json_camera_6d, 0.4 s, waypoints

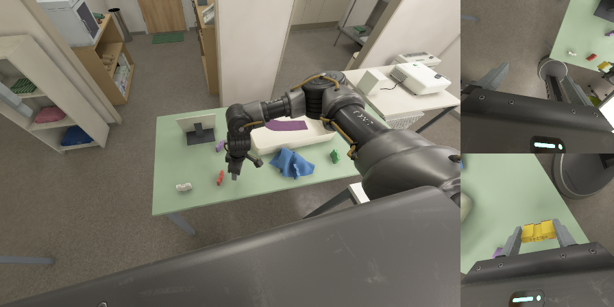R 27 75 732, 0 56 83, -26 80 -54, 61. L -494 -78 350, 0 56 83, 97 -20 14, 110. Base. Head -14 56. Camera 1545, 0 -56 -83
{"right": {"position": [0.027, 0.075, 0.732], "rotation": [0.964, 0.221, -0.146, -0.265, 0.801, -0.537], "gripper": 0.061}, "left": {"position": [-0.494, -0.078, 0.350], "rotation": [-0.244, -0.805, 0.541, 0.970, -0.202, 0.136], "gripper": 0.110}, "base": [0.000, 0.000, 0.000], "head": [-0.246, 0.979]}

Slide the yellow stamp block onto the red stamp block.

{"right": {"position": [-0.067, 0.067, 0.752], "rotation": [0.990, -0.113, 0.079, 0.138, 0.824, -0.550], "gripper": 0.051}, "left": {"position": [-0.494, -0.078, 0.350], "rotation": [-0.244, -0.805, 0.541, 0.970, -0.202, 0.136], "gripper": 0.110}, "base": [0.000, 0.000, 0.000], "head": [-0.243, 0.978]}
